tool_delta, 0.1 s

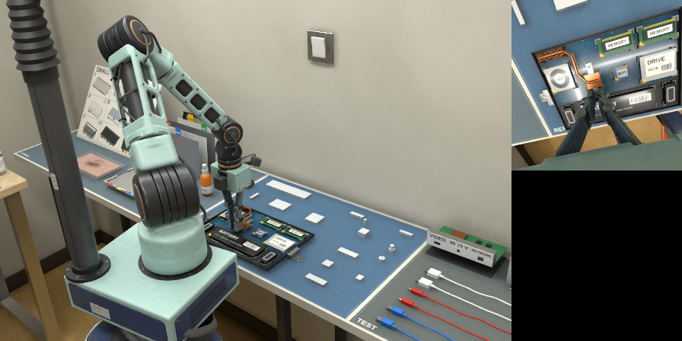R -107 834 1326, 0 100 1, 75 0 -66, 8. Base. Camera 1655, -3 45 89, 100 6 0

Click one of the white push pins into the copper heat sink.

R500501503499500500492 B500500500
